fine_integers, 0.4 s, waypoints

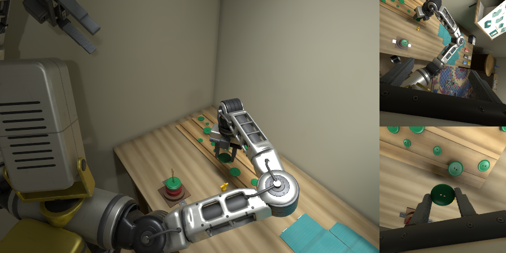R 420 -331 119, 0 -1 -100, -10 -100 1, 47. L 226 -44 581, 1 -71 -70, -54 -60 59, 110. Base. Camera -181 -378 754, 73 22 -64, 29 -96 0
41982,-33091,11933,31319,-1518,26,4668,22612,-4372,58082,22775,-6598,2892,11000,0,0,0

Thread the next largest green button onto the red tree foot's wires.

32600,-21255,16645,31395,-683,-135,4173,22605,-4358,58086,22775,-6596,2899,11000,-8,1,0
